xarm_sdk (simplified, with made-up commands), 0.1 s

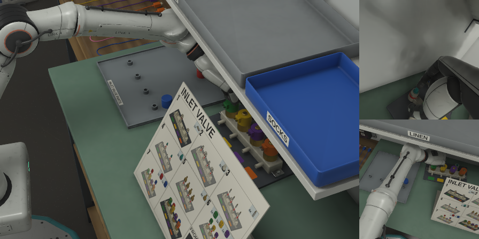R 827 35 82, 31 -1 -95, 65 -73 22, 27, tips 22 33 176, 22 101 178, 9 61 105, -14 57 93, -31 56 83. Base. Camera 407 -1131 1130, 14 72 -68, 98 -22 -3
arm.set_servo_cartesian([827.2, 35.0, 82.2, 167.1, -12.8, 44.8])
arm.set_gripper_position(168)
arm.move_thumb(21.9, 32.6, 176.3)
arm.move_index(21.8, 100.6, 178.3)
arm.move_middle(8.9, 61.2, 104.9)
arm.move_ring(-13.9, 57.3, 93.2)
arm.move_little(-30.7, 56.2, 83.5)
base.move(0.0, 0.0, 0.0)

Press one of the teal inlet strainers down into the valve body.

arm.set_servo_cartesian([830.8, 31.4, 75.3, 166.2, -10.2, 45.0])
arm.move_thumb(22.1, 32.4, 176.3)
arm.move_index(22.0, 99.9, 178.2)
arm.move_middle(9.0, 61.3, 104.8)
arm.move_ring(-13.9, 57.2, 93.9)
arm.move_little(-30.1, 55.4, 84.4)
base.move(0.0, -0.1, 0.0)
